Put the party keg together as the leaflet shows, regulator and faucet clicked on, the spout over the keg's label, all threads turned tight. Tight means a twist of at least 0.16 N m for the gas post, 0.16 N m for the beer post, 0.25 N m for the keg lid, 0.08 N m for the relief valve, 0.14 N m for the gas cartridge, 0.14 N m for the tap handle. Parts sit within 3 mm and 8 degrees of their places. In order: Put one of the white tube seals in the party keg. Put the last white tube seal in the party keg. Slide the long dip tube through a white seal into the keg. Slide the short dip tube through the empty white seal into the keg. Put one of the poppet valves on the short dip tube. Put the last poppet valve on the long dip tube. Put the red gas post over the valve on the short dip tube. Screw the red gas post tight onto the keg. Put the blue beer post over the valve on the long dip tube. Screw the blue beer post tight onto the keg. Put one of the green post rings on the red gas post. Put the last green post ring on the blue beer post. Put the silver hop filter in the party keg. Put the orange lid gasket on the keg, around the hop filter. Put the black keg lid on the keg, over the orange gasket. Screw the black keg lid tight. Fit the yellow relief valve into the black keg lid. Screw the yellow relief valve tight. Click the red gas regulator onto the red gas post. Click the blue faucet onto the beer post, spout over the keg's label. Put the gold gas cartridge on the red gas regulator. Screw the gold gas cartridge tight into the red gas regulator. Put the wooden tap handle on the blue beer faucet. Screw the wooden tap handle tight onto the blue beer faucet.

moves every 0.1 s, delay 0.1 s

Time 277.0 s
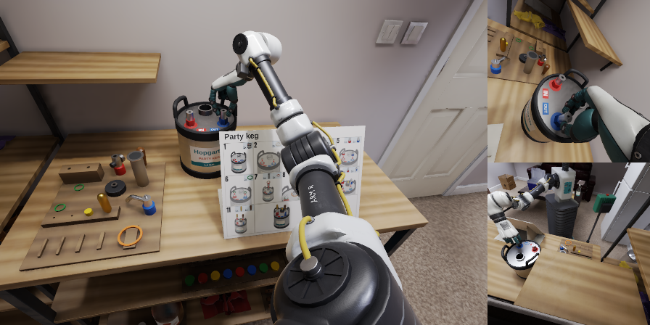C541 R491592418500600499404501529017t515531624i524562626m506565625r490540565l479539559e539575344 E444538

R499498497500476500500t500505498i499498499m500497499r500500499l500501499
Rt501510497i499495498m500495498r500500497l501500497
Rt501509497i500496498
Rt501510497r500500497l501501497
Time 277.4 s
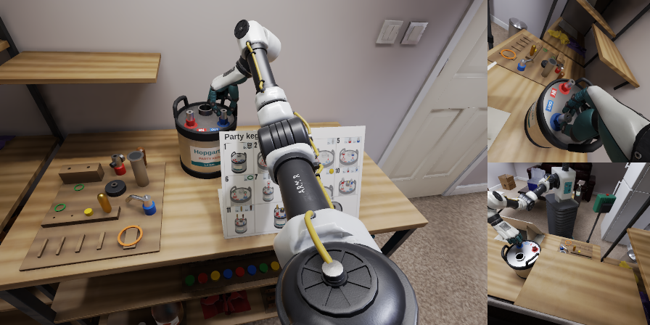C541 R490592418500600499400500502015t515531624i523561625m506562624r490540564l479539558e526569347 E444538

Rr500500497l501500497
R500498497501506500500t501506499i499498500m499500500
R500497498501518500500i499497500m500499500r500500497l500500498
R501497497500529500500t501508498r500500497l500500498
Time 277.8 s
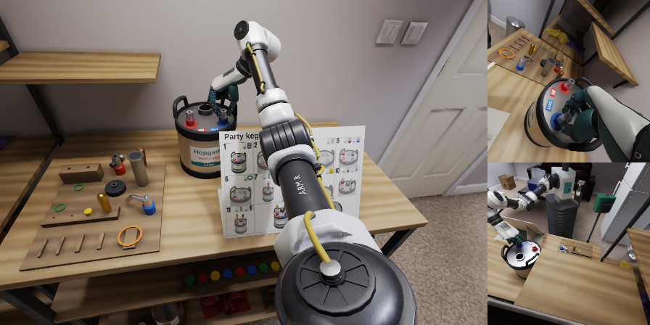C541 R490592418500600500400500506015t515531624i524561625m506562624r490540561l480539555e527570347 E444538

R501498497500534500500t501505499i500499500m500501501
R500498497500538500500t502504499m500501500r499501499l500501499
R499498497501542500500i500498499m500500499r499502500
R499498498501547500500t502505499i499497499m500498499
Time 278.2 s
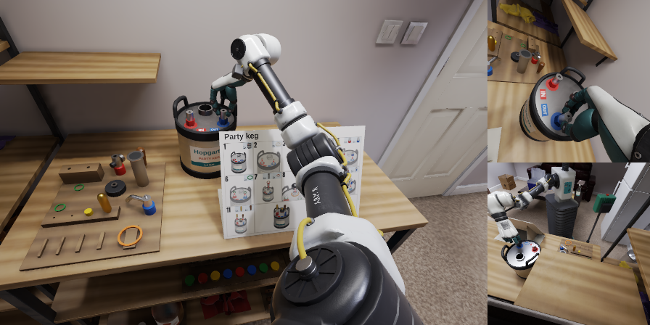C541 R490592418501600500417501556015t514532624i524562625m506563625r490541559l479540553e547576342 E444538

R499498498500551501500t502503499i499498499r500501500
R499498498500554501500t502505498
R499499499500555500500t502506498i499497499r500501499
R499498499500555500500m500497499r500501498l500501499
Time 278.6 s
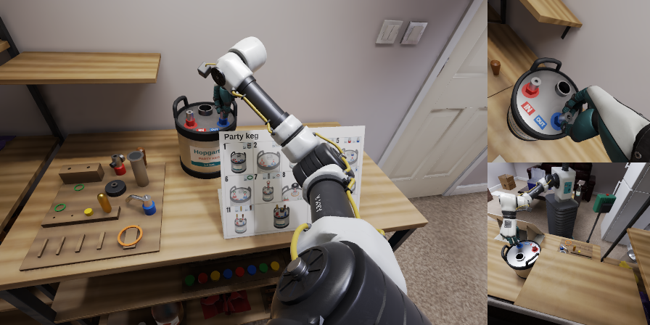C540 R490592418500600500463500593015t515532624i523562625m506563624r490542559l479541553e547580341 E444538

R499498499500556500500t502508498i500496499
R500498498500557499500r500501498l500501499
R499498497500550499500t502509498
R499498497499530498500l500500499
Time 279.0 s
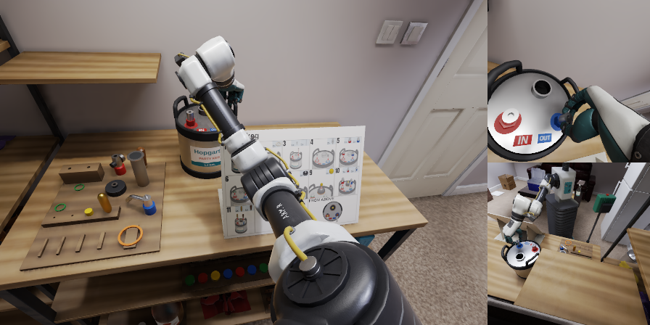C540 R490592418499600500535500594014t515532624i524561625m506562624r490543557l478542552e520591339 E444538

R500498498499512499500m500497499
Rt503508498i499496499m500496498
R500498498t503505499i499497499m500497499
R500498498500499500500t502504499i499498499m500498499
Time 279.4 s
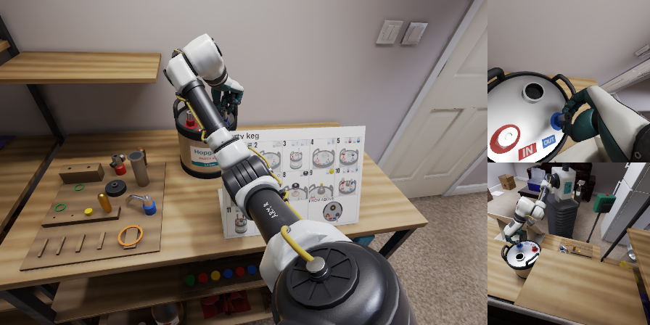C540 R490592418500600500551500586014t515533624i524561625m506562624r490543556l478542551e510589338 E444538

R500498498500485500500t500502500i500499500m500499500
R501498498500466500500t499500500i501500500m500501500
R501498498500451500500t499497500i500502500m500503500
R501498499500447500500i500502500
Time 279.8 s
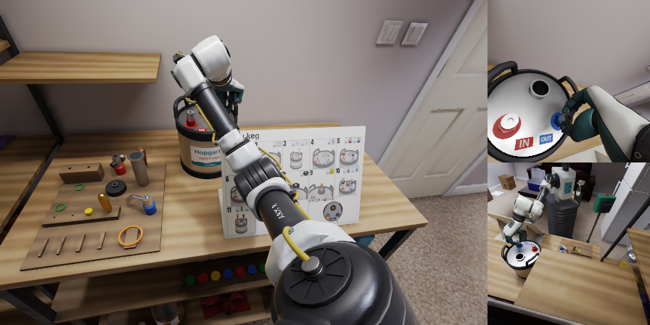C540 R491592418501600500526500597016t515532624i524562625m506563624r490543556l478542551e517591339 E444538

R500498498500447500500
R500497498499447501500t500499500i500501500m500499500r500500501
R499497497499447501500i500502500m500500501r500500503l500499501
R500496498499449501500t501499500r500498506l501498505
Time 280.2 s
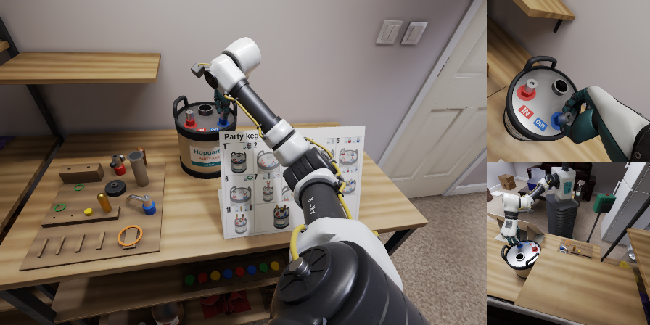C540 R490592418502600499450501587020t514529624i524564625m506564625r490543557l478541551e547580341 E444538

R500497499500450501500r500499503l501499504
R501497500500452502500r500499502l501499503
R501498500500454502500t500504500i500496500m500495500r500498505l500499505
R500499499500459501500
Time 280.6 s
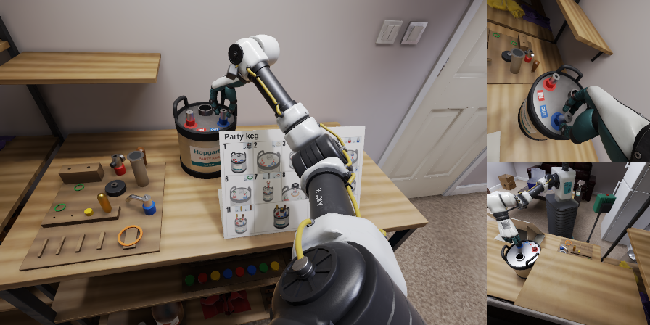C540 R490592418501600500412501547022t515528624i524565625m506565625r490542561l479540555e546576343 E444538

R500499499500462500500i500495500m500495500r500499504
R499498497500471500500t500499500i499498500m500499500
R499498496500484500500t500504499i499498499m500499499
Rt501509498i499497499m500497499r500500497l501501498
